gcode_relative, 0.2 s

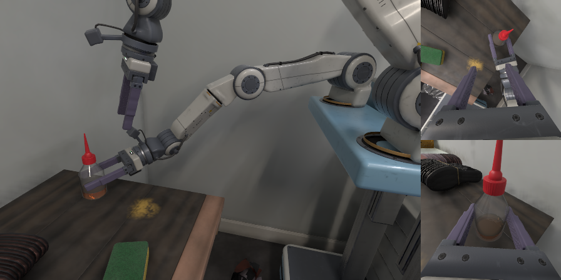R 954 195 749, 66 71 -24, 74 -68 0, 59. L 829 189 936, 31 0 -95, 63 -75 21, 60. Camera 531 640 1099, 19 -90 -39, -97 -23 4

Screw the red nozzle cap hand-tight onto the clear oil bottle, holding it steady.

T1 G91 G1 X0.0 Y0.0 Z0.0 A0.0 B0.0 C0.0 S50.0
T2 G91 G1 X-2.5 Y0.3 Z0.8 A0.0 B-0.9 C0.2 S60.0
